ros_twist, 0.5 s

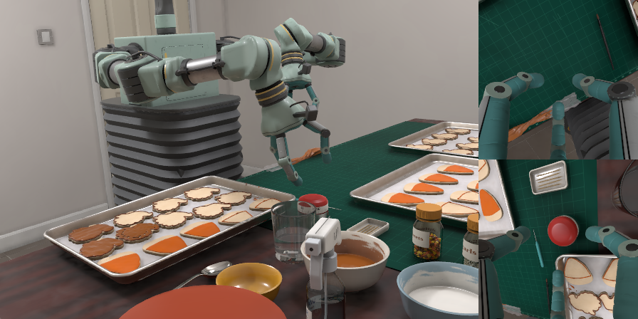R 709 -200 129, 23 27 -93, -60 -72 -36, 81, tips 0 -49 146, 42 24 147, -42 24 147. L 470 84 162, 26 -23 -94, 0 -97 24, 44, tips 0 30 146, 26 -15 147, -26 -15 146. Camera 1287 -939 397, -69 67 -25, 71 71 -6

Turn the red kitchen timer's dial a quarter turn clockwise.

right_twist: {linear: {x: 0.023, y: 0.031, z: -0.092}, angular: {x: 0.00, y: 0.00, z: 0.00}}
right_gripper: {position: 0.082}
right_thumb: {thumb_x: 0.000, thumb_y: 0.000, thumb_z: 0.000}
right_index: {index_x: 0.000, index_y: 0.000, index_z: 0.000}
right_middle: {middle_x: 0.000, middle_y: 0.000, middle_z: 0.000}
left_twist: {linear: {x: 0.000, y: 0.000, z: 0.000}, angular: {x: 0.00, y: 0.00, z: 0.00}}
left_gripper: {position: 0.045}
left_thumb: {thumb_x: 0.000, thumb_y: 0.000, thumb_z: 0.000}
left_index: {index_x: 0.000, index_y: 0.000, index_z: 0.000}
left_middle: {middle_x: 0.000, middle_y: 0.000, middle_z: 0.000}
